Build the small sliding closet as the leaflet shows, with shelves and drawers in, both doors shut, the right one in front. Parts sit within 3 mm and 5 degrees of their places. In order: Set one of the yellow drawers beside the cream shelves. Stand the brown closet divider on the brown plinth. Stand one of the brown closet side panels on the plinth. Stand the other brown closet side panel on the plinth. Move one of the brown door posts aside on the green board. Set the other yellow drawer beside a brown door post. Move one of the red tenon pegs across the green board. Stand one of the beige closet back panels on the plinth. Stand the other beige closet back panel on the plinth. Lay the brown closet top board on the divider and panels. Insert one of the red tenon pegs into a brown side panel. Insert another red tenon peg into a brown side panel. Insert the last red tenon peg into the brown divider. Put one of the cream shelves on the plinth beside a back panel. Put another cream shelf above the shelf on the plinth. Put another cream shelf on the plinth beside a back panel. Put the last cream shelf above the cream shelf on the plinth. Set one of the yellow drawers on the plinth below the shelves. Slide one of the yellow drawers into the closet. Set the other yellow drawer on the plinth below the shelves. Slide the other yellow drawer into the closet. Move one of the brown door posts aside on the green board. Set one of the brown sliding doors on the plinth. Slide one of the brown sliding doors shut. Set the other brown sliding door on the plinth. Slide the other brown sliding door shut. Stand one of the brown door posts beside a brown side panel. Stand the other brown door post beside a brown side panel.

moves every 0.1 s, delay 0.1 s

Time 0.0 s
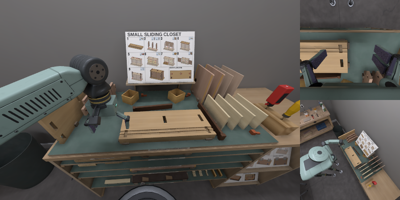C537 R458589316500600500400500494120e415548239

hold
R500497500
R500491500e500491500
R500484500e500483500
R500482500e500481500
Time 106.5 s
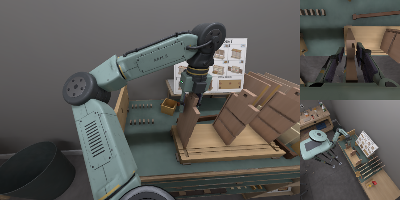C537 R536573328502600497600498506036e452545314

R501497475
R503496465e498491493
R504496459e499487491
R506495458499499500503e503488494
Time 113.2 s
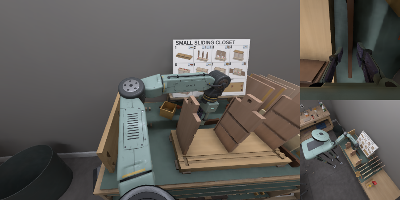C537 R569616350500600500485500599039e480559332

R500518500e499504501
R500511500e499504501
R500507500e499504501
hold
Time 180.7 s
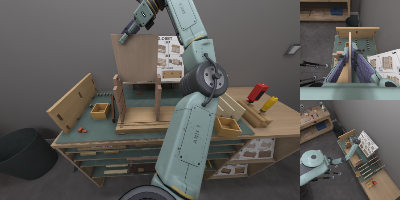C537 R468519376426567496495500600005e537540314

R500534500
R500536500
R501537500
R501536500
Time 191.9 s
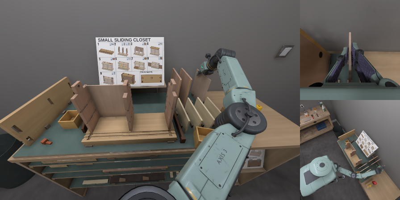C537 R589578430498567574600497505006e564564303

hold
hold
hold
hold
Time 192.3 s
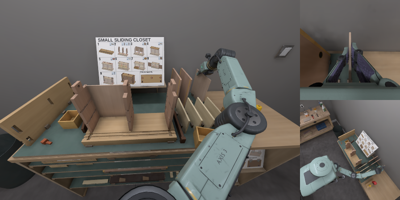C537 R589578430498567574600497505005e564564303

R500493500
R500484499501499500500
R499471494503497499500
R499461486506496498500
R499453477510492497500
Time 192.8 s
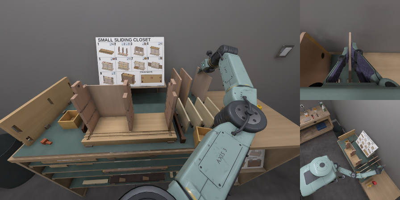C537 R589570429497565576600496507005e565560300

R499451471514489496500
R499451469516488496500
R498451468515488496500
R496452469514487497500
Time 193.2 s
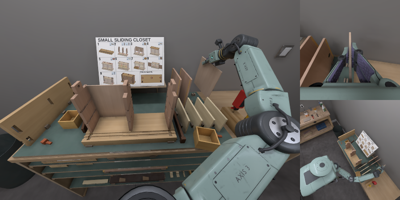C537 R588547415488547587597486521005e575560285

R493453470513487497500
R487456473511486498500
R479459475508485499500
R471463479504484500500
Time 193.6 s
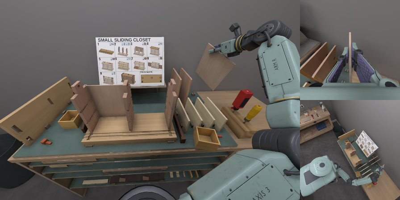C537 R583528404472534590590478537005e577560279

R464464480500482501500
R457467483497481501500
R453471485496481502500
R449472485495481502500
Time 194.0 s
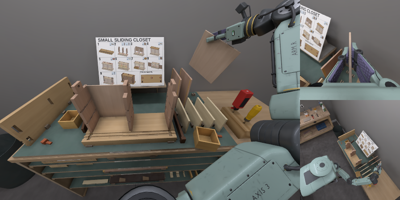C537 R568516397452535580580480557005e572552285

R449474486495481502500
R447479487496482502500
R448486488497483502500
R447493489497484502500
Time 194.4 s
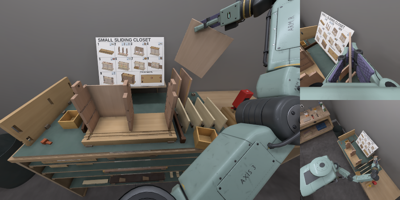C537 R544506390430538560561487578005e564545292

R446498491498485502500
R445504493499487502500
R443508493500487503500
R444511493500487503500
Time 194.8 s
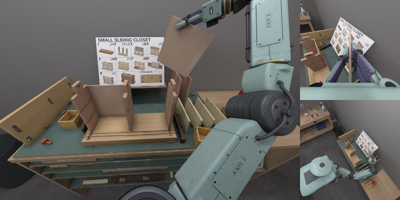C537 R524506387420537547546490588005e563550297

R444511494500487503500
R443511494500487502500
R444510493500488502500e492511515
R448509492500488501500e490507515
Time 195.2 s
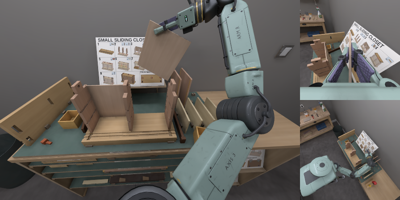C537 R500511384411534531529491595005e560556304

R455507490500488499500
R466505486499489496500
R475502482497490493500
R486497478496491489500
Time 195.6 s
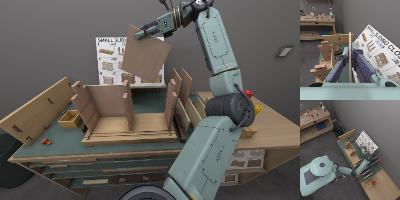C537 R483514379408537515513492599005e555555309

R495494476497492487500
R502492472496493485500
R507491471496493483500
R508492474496494484500
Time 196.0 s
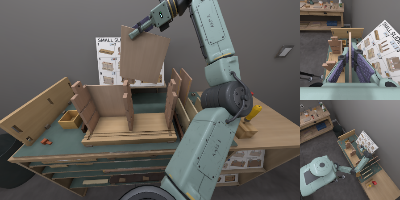C537 R482511367418558501499497600005e548543308

R506496479497495487500
R504501488498497492500
R502504496
R501504500
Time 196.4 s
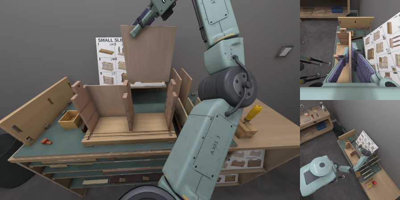C537 R483510361426567496495500600005e545537307

hold
hold
hold
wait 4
R500501499
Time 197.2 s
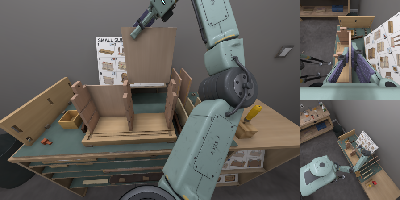C537 R483511361426567496495500600005e545538306

R500503499
R501505499501500500500
R501505500
R501505500
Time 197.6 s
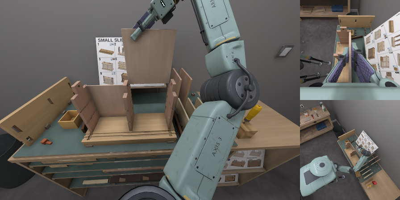C537 R484513361426567496495499600005e547539306

R500505500
R500505500
R500504500
R500503500
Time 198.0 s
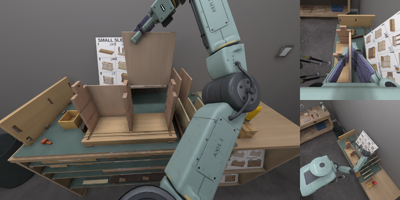C537 R484515361426567496495500600005e549541306

hold
hold
hold
R500502500
R500506500
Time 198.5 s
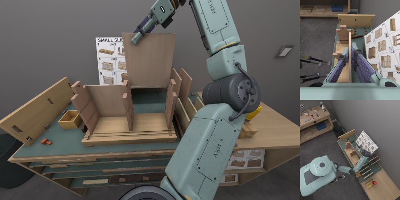C537 R484516361426567496495500600005e549542306

R500514500
R500524500
R500531500
R501534500
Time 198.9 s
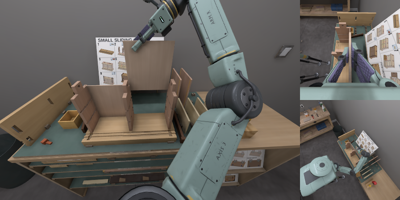C537 R483525361426567496495500600005e555548305

R501536500
R501536500
R500536500
R500535500
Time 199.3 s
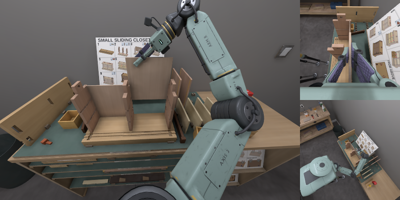C537 R483542361426567496495500600005e562560304

R500536500
R501535500
R501536500
R501534500
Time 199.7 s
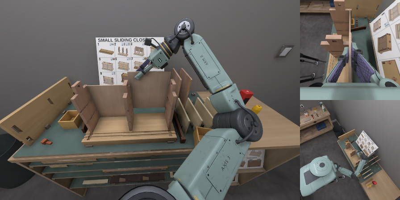C537 R484557361426567496495500600005e566571303

R500529500
R500523500
R500517500
R501511500
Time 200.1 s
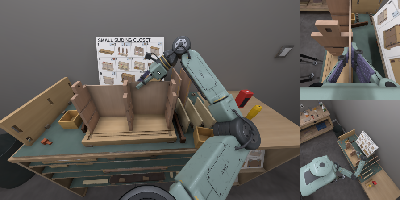C537 R484567361426567496495500600005e568578301

R501507500
R500504500
hold
R500501500
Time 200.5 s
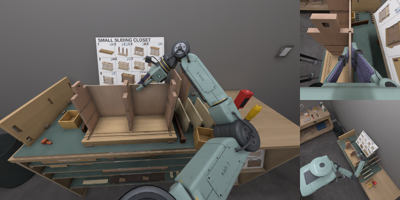C537 R484568361426567496495500600005e569579301

hold
hold
R500500500500500500500
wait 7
R500500500500500500516
hold
hold
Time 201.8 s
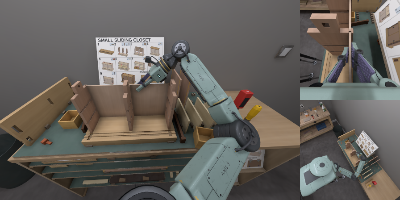C537 R484568361426567496495500600017e569579301

hold
hold
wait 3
R501496500
R503492500500500501500
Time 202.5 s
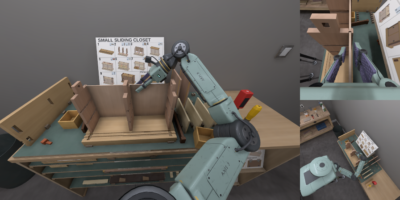C537 R484568361426567496495500600022e569578301

R506483500
R508474501500500500522
R507468502499502500500
R505465504498504500500
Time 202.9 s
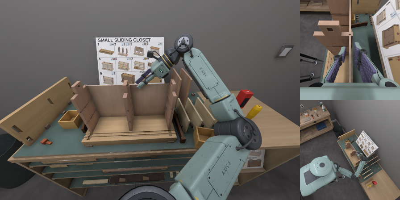C537 R486559361426567496495500600024e567572302

R499464508497508500500
R494466511497510500500
R493474510497509501500
R496483507498507501500
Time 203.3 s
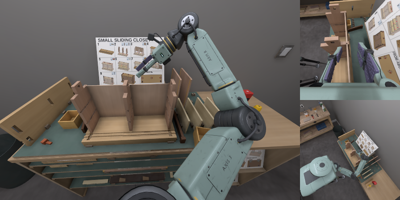C537 R486545365426567502506504600044e563562303

R498492504
R499497501
hold
hold
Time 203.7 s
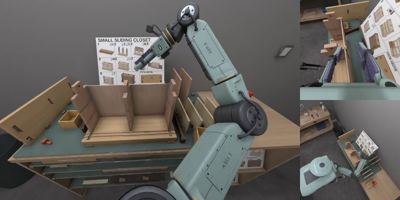C537 R485541366425566504511505599044e563560303

hold
B500502500
B499505500
B499509500
B499512500
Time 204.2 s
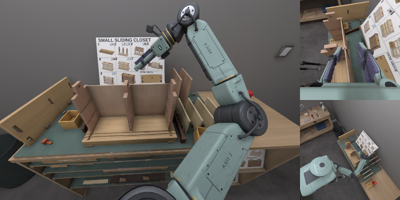C537 R485541366425566505511505599044e563560303

B498515500
B498519500
B498523500
B497526500
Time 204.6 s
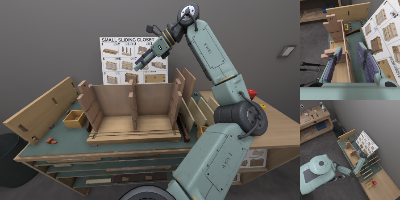C537 R485541366425566505511505599044e563560303

B496529500
B496531500
B496534500
B496536500
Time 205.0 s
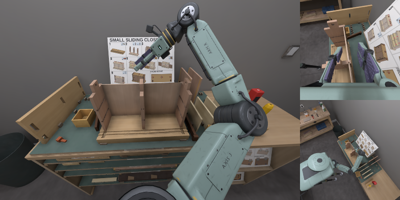C537 R485541366425566505511505599044e563560303

B496538500
B496540500
B496542500
B495544500
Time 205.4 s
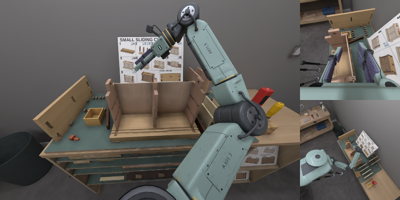C537 R485541366425566505511505599044e563560303

B495545500
B495546500
B495546500
B495546500
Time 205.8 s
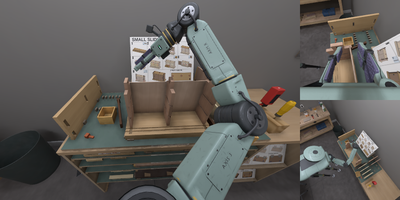C537 R485541366425566505511505599044e561560302

B495547500
B495545500
B495544500
B495544500
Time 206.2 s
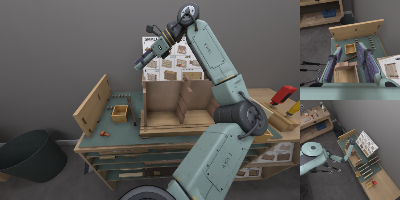C537 R485541366425566504511505599044e563560303

B495544500
B495542500
B495540500
B496538500
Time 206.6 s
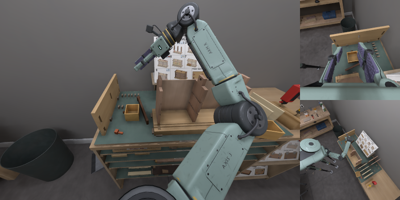C537 R485541366425566505511505599044e563560303

B496536500
B496534500
B496531500
B497528500
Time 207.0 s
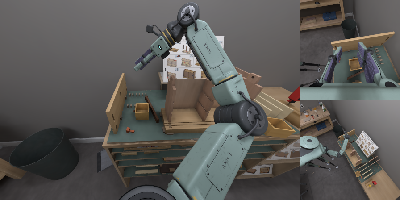C537 R485541366425566505511505599044e562560303

B497525500
B498523500
B498520500
B498516500
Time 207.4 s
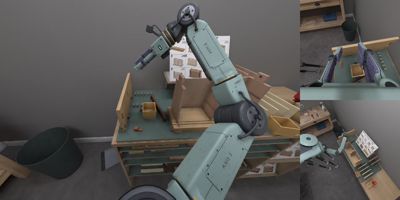C537 R485541366425566505511505599044e563560303

B498512500
B499509500
B500505500
hold
